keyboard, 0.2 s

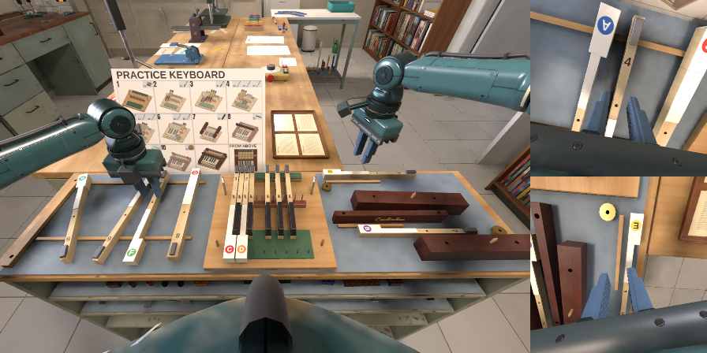R 253 373 457, 0 100 0, -30 0 95, 24. L -288 429 378, 0 100 0, 100 0 1, 24. Base. Head 0 45. Camera 488, 0 70 71, 100 0 0

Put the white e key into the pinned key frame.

R> d47 f12 w11 e10
